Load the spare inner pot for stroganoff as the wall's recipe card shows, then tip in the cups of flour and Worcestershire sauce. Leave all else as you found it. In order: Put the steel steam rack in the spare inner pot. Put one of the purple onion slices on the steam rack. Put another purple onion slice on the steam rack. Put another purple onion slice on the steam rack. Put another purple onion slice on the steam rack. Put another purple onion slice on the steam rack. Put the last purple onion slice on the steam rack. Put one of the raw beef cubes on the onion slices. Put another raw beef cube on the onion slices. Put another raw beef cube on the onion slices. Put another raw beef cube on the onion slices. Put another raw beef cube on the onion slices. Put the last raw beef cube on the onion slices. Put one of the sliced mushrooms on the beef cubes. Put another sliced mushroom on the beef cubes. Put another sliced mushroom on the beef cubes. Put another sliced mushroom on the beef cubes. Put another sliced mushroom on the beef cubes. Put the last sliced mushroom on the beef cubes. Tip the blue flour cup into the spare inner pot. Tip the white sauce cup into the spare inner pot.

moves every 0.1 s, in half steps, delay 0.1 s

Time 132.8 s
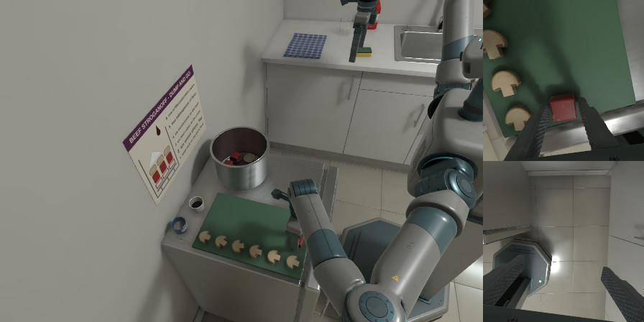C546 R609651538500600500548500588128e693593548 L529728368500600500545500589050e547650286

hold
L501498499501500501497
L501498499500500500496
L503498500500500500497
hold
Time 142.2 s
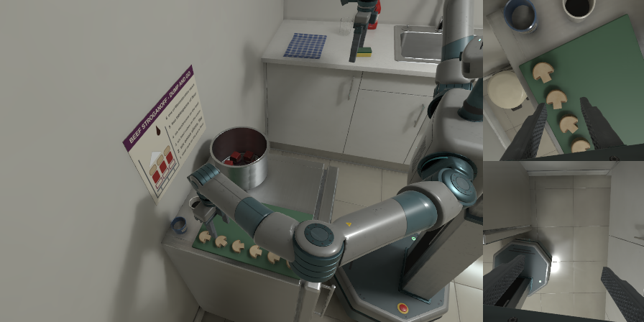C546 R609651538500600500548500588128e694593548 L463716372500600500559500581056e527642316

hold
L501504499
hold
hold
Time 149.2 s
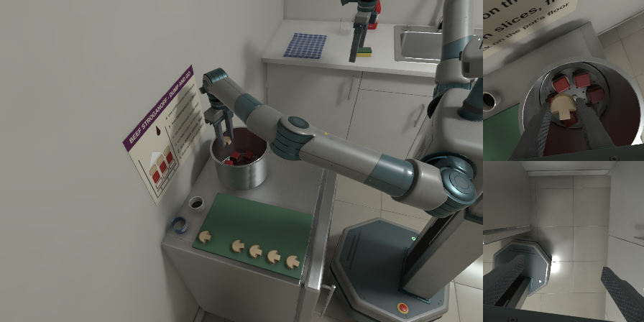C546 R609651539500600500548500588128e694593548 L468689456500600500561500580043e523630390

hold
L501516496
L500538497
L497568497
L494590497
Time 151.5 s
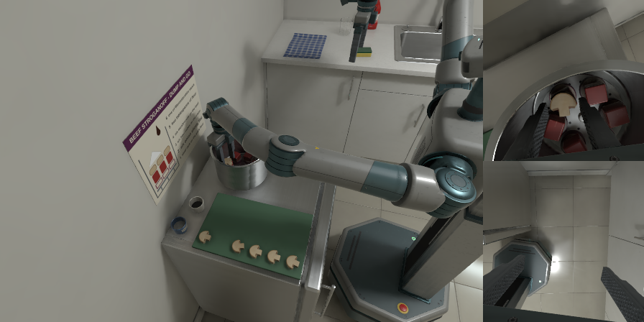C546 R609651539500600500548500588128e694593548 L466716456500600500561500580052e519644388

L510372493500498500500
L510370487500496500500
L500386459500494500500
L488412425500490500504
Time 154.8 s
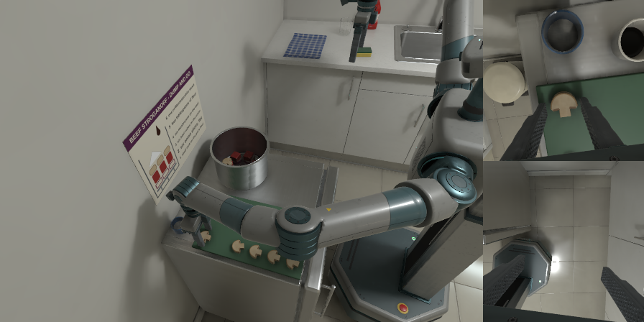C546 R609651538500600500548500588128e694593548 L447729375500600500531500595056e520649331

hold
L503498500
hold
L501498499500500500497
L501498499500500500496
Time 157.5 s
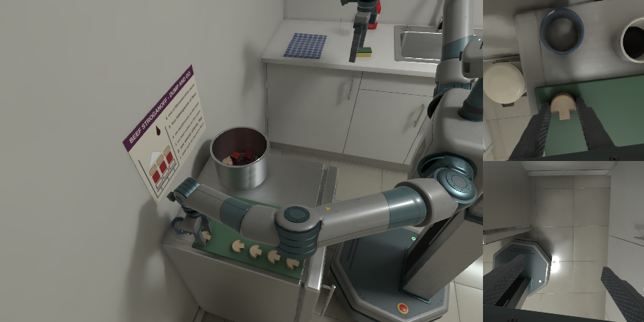C546 R609651538500600500548500588128e694593548 L447730375500600499531501595043e520649332

L520394540
L530388567
L536392584
L541400596
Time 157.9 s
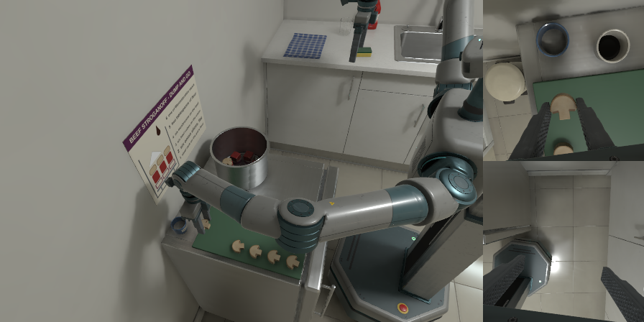C546 R609651538500600500548500588128e694593548 L449715381499600500531500595043e520642333

L543406604
L545416609e499452571
L548424615e501454578
L551438620e501460583
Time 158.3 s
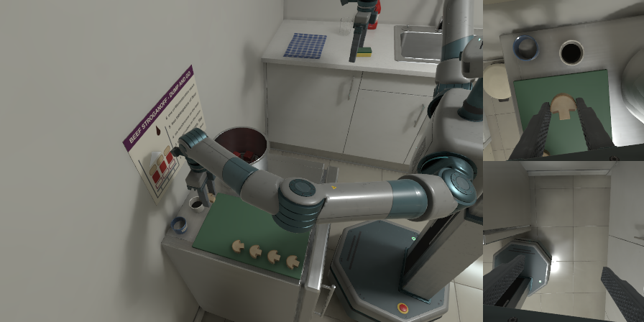C546 R609651538500600500548500588128e694593548 L455699398499600500531501595043e520633342

L553450624
L553466630
L555480631
L555490631
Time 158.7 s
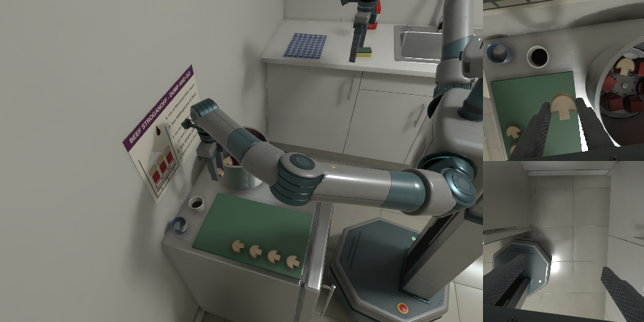C546 R609651538500600500548500588128e694593548 L463690419500600499531501595043e521627355

L553496624
L544498605
L533500578
L521500545
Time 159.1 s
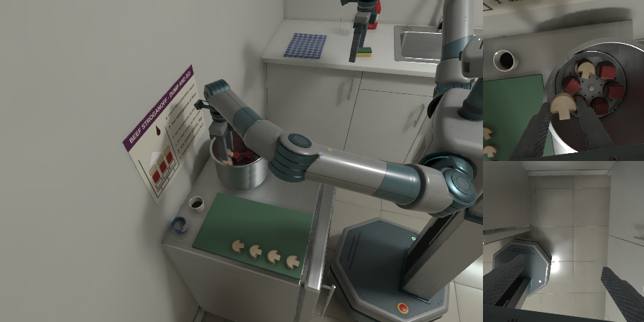C546 R609651539500600500548500588128e694593548 L471689438500600499531501595043e521626371

L512498519
hold
hold
hold
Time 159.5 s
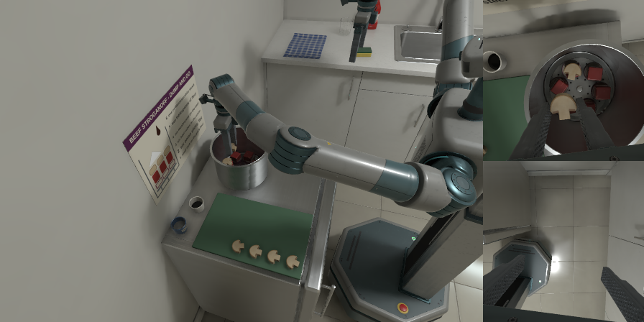C546 R609651539500600500548500588128e694593548 L474689446500600499531501595043e521626375

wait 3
L500498497
L500498494
hold
hold
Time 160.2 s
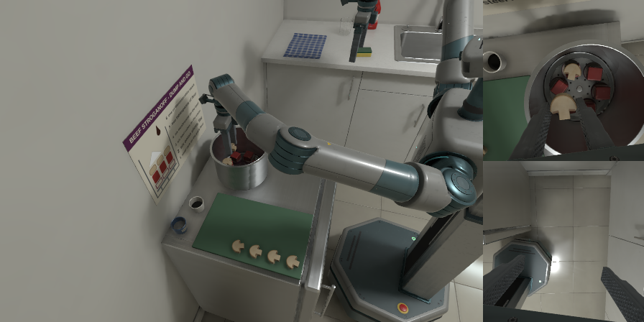C546 R609651539500600500548500588128e694593548 L474689446500600500531501595043e521626375

L501498499
L501498499
hold
L501508496
L501526496
L500552494e493524496
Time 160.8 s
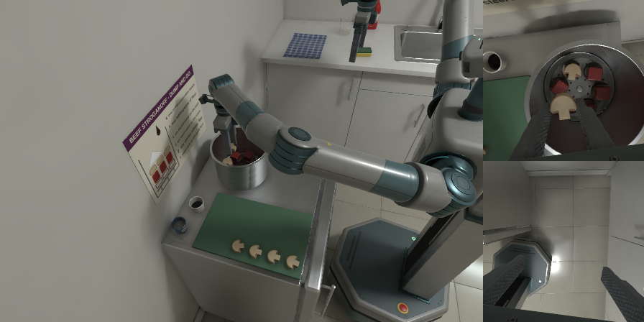C546 R609651539500600500548500588128e694593548 L474689446500600500531501595043e521626375

L498580493e489534495
L498598490
L498608487501500499500
L498600490
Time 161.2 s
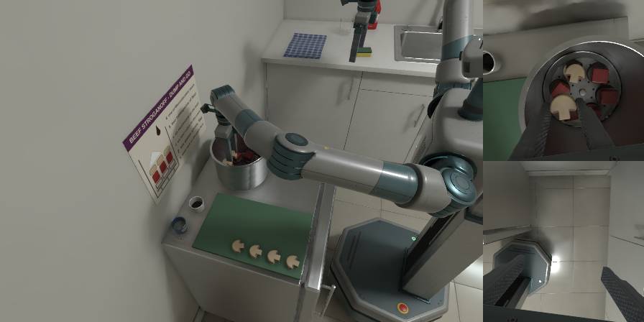C546 R609651539500600500548500588128e694593548 L473701445500600499531501595043e520630373

L498586490
L500564492
L501544493
L501528496
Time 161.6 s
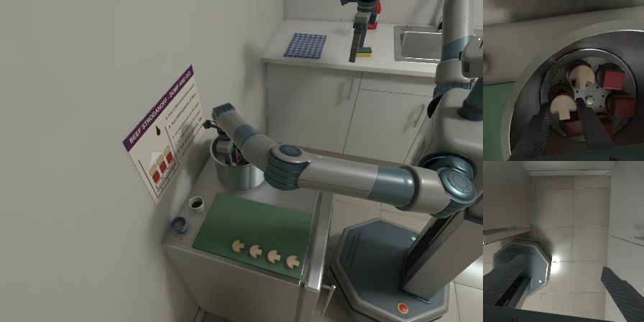C546 R609651539500600500548500588128e694593548 L473716444500600500531500595043e517638372

hold
L501504499501502501509
hold
hold
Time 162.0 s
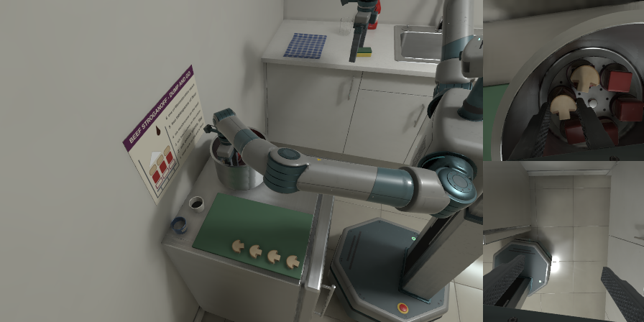C546 R609651539500600500548500588128e694593548 L473720443500600500531500595043e517640371

L501496499500500500500
hold
L501498499
hold
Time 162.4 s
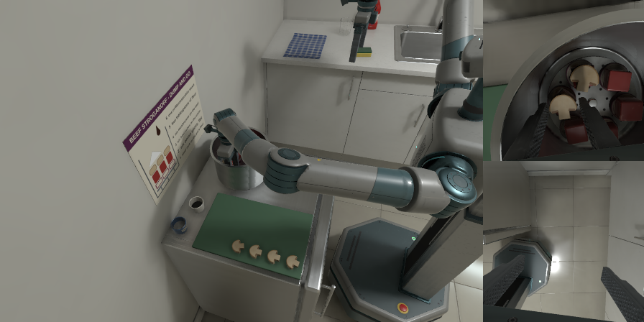C546 R609651539500600500548500588128e694593548 L473720443500600500532500595052e517640371

hold
L503476500
L503448503
L504410504
L507386504
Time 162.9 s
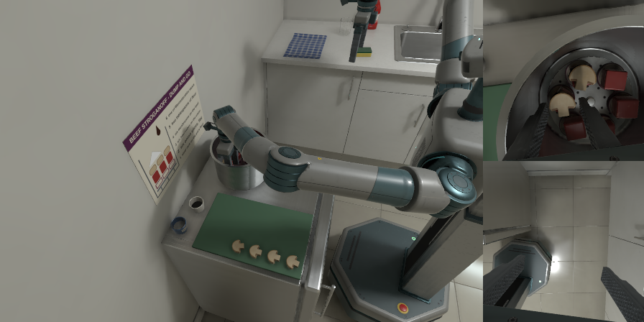C546 R609651539500600500548500588128e694593548 L473717444500600500532500595052e517638371

L509370503
L510366493
L513390460e518444473
L520422423500500500504
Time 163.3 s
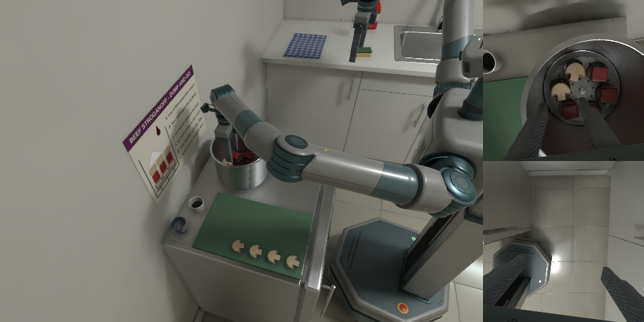C546 R609651539500600500548500588128e694593548 L474695444500600500532500595052e520629372

L524466388
L526500371
L527524363
L527536366
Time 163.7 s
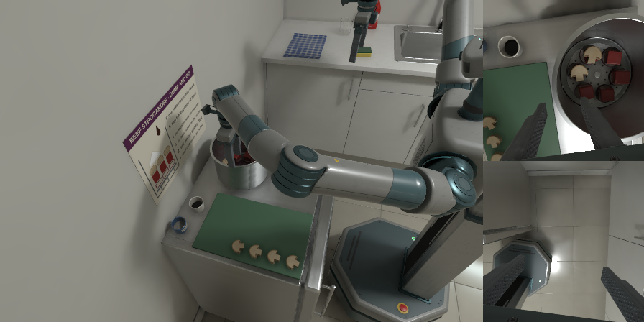C546 R609651538500600500548500588128e694593548 L478689427499600501532500595056e522623356

L529544368
L529548370e519532378
L529552370e526530382
L528554372
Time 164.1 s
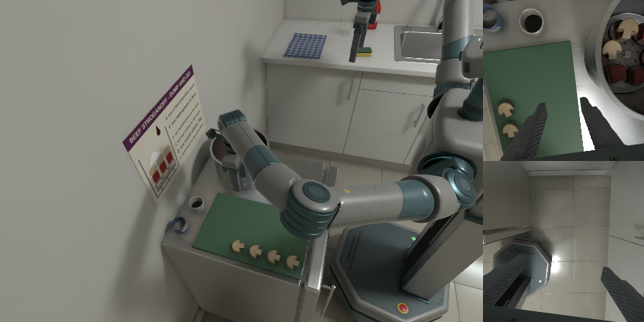C546 R609651538500600500548500588128e694593548 L482696405499600501532500595056e525627333

L529554373
L529554373
L529554373
L528554372
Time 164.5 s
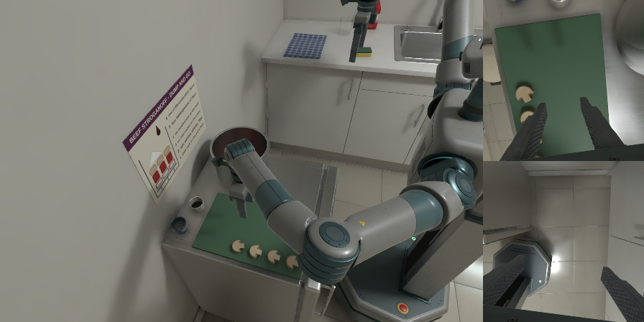C546 R609651538500600500548500588128e694593548 L487706384499600501532499595056e531634313

L526556376
L525556386
L520558417
L513552449
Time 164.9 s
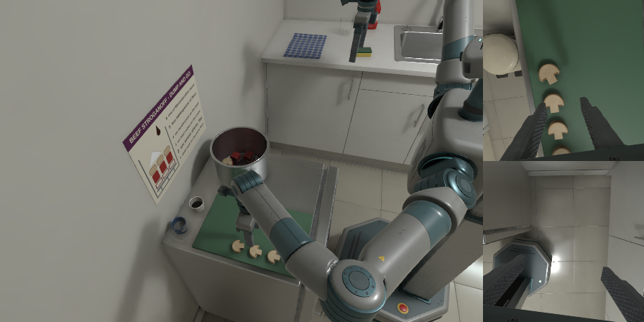C546 R609651538500600500548500588128e694593548 L491714366500600501532499595056e540644296

L508536477
hold
hold
hold
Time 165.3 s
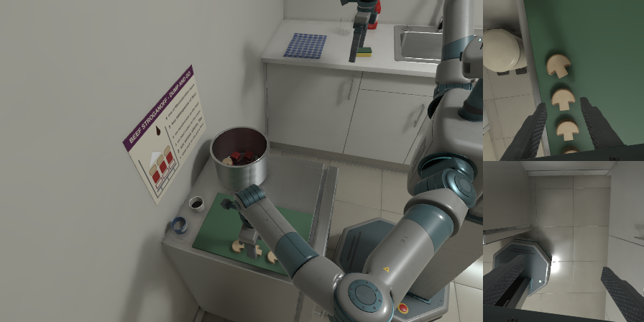C546 R609651538500600500548500588128e694593548 L492722359500600500532500595056e543648291

hold
hold
hold
L502496504
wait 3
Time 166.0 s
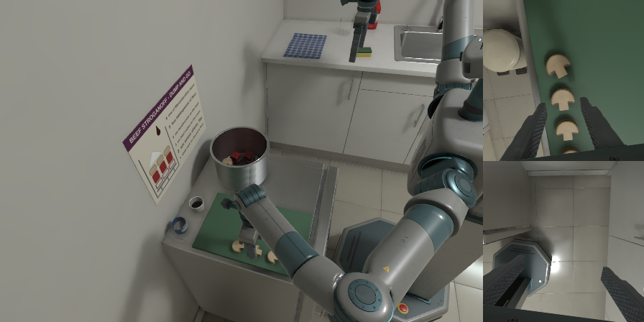C546 R609651538500600500548500588128e694593548 L492721360500600500532500595056e543648291

hold
L501520499e497500503
L501540499e495502506
L501552499500502500500
L501548499
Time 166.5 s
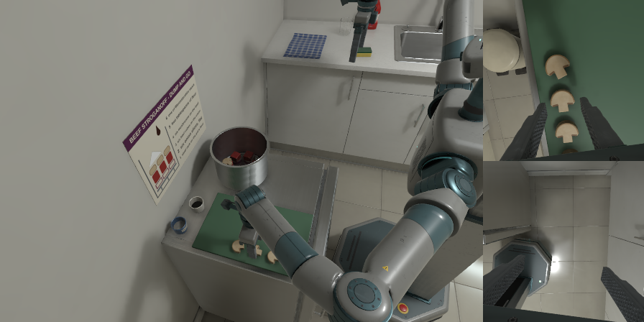C546 R609651538500600500548500588128e694593548 L492724360500600500532500595056e543648291

L501532499
hold
hold
hold
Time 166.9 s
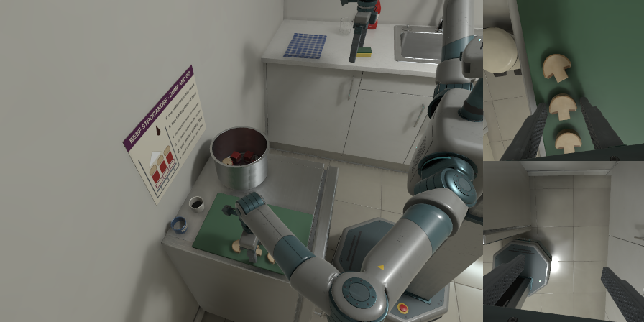C546 R609651538500600500548500588128e694593548 L492731360500600500533500595056e542650292

L503498500500500500497
L501498499500500500496
L501498499500500500497
hold
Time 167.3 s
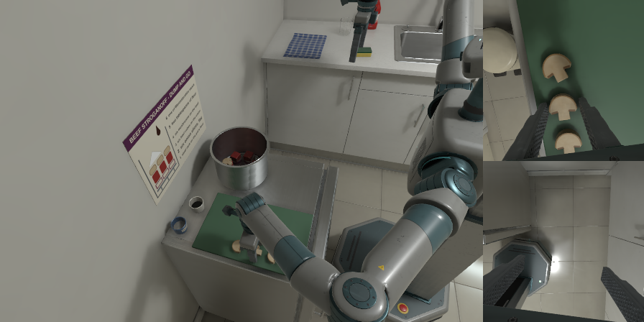C546 R609651538500600500548500588128e694593548 L492731360500600500533500595052e542650292

L503498500500500500497
hold
L503498500500500500497
hold
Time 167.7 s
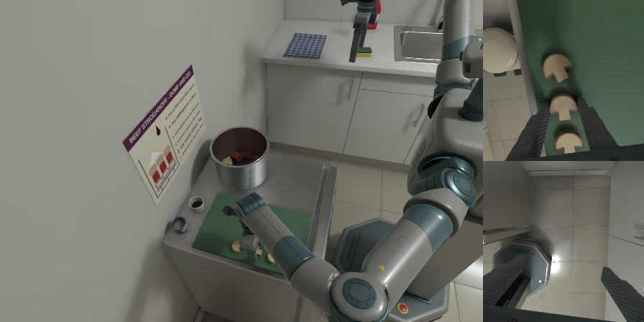C546 R609651538500600500548500588128e694593548 L492731359500600500533500595047e542650291

L503498500500500500497
hold
hold
L503474500
L502448504
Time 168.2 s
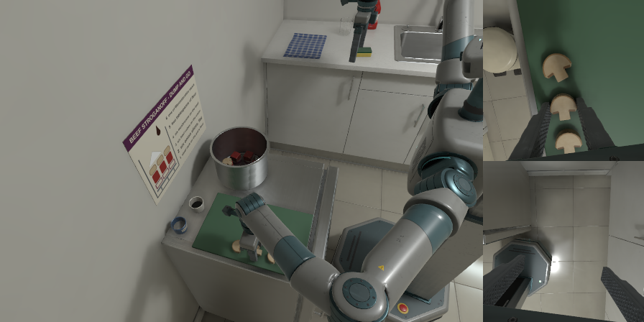C546 R609651538500600500548500588128e694593548 L492731359500600500533500595043e542650292

L499418521
L500404544
L498406575e466446556
L497414599e456436579
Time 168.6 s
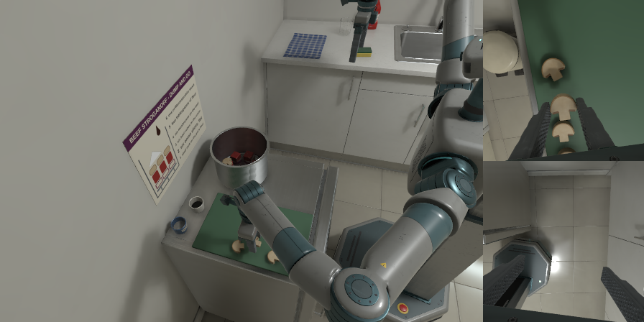C546 R609651538500600500548500588128e694593548 L492718363500600501533499595043e541647293

L496424615
L496426620
L496428620
L496428620
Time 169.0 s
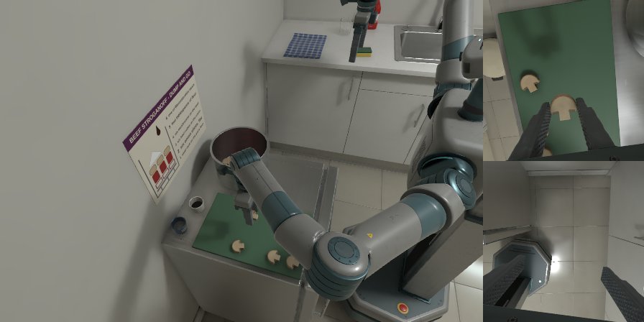C546 R609651538500600500548500588128e694593548 L491707380501600500533500595043e534637306

L498428622
L498432622e471446615
L496442626
L495454630
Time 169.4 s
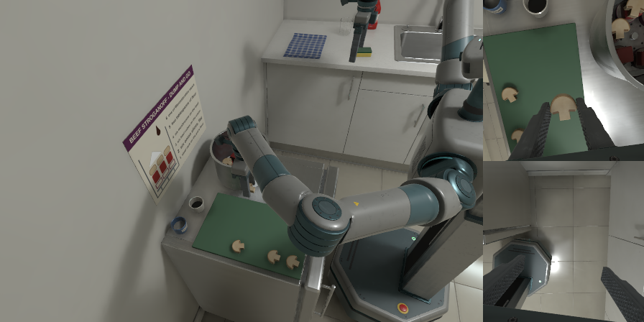C546 R609651538500600500548500588128e694593548 L489694402501600500533500595043e528628324

L497470634
L495482636
L495492633
L495496627
